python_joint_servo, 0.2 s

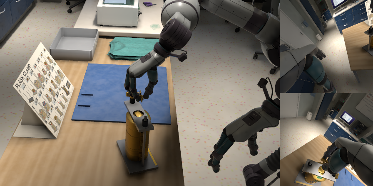R joints 141 13 -100 95 77 -73 76, 740 177 324, 0 0 -100, 99 17 0, 10, tips 22 40 153, 34 70 154, 9 71 154. L joints 82 111 -38 136 81 -73 58, 476 492 322, 1 0 -100, -92 -39 -1, 119, tips 22 14 152, 30 -130 154, 6 -130 154. Torso joints 438. Base. Camera 792 1243 1019, -4 -84 -54, -100 2 4
right.servo_j([2.464, 0.235, -1.744, 1.656, 1.346, -1.267, 1.324])
right.gripper.move(0.010)
right.move_thumb(0.022, 0.040, 0.153)
right.move_index(0.034, 0.070, 0.154)
right.move_middle(0.009, 0.071, 0.154)
left.servo_j([1.433, 1.933, -0.662, 2.372, 1.408, -1.269, 1.013])
left.gripper.move(0.119)
left.move_thumb(0.022, 0.014, 0.152)
left.move_index(0.030, -0.130, 0.154)
left.move_middle(0.006, -0.130, 0.154)
torso.move(0.438)
base.move(0.000, 0.000, 0.000)

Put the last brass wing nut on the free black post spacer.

right.servo_j([2.457, 0.171, -1.740, 1.636, 1.336, -1.266, 1.366])
right.gripper.move(0.000)
right.move_thumb(0.022, 0.051, 0.150)
right.move_index(0.033, 0.066, 0.153)
right.move_middle(0.009, 0.065, 0.151)
left.servo_j([1.434, 1.932, -0.659, 2.372, 1.410, -1.269, 1.013])
